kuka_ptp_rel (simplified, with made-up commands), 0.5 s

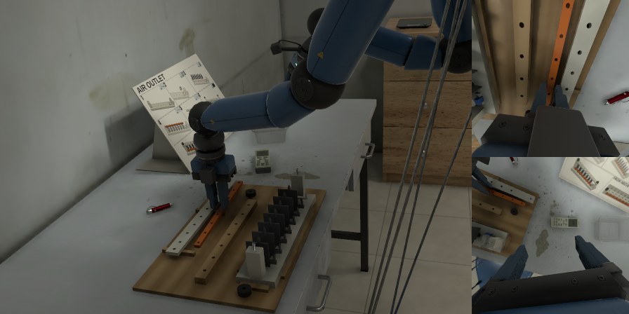R joints 2 -18 128 0 -85 146, 407 -226 217, 42 -1 -91, 48 -85 23, 94. L joints -20 23 53 4 -75 108, 526 38 48, 0 -7 -100, 100 -1 0, 18. Torso joints 788. Base. Camera 40 1060 645, 36 -85 -39, -93 -34 -10

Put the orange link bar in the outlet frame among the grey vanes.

L: PTP_REL {A1 0.23, A2 1.35, A3 -5.05, A4 0.54, A5 3.82, A6 -0.62}
